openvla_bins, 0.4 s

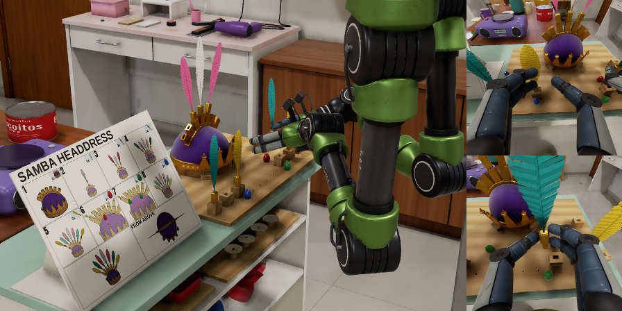R 113 -62 1964, -75 20 63, 53 -40 75, 12, tips 0 -15 145, 12 14 146, -12 14 147. L 67 -30 1781, -77 19 61, 58 -22 79, 21, tips 0 20 146, 12 -18 147, -12 -18 147. Base. Camera 816, 0 -92 -39

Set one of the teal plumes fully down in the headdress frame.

61 106 96 152 125 110 0 128 128 128 128 128 128 128 128 128 95 180 95 136 124 120 43 128 128 128 128 128 128 128 128 128 128 128 128
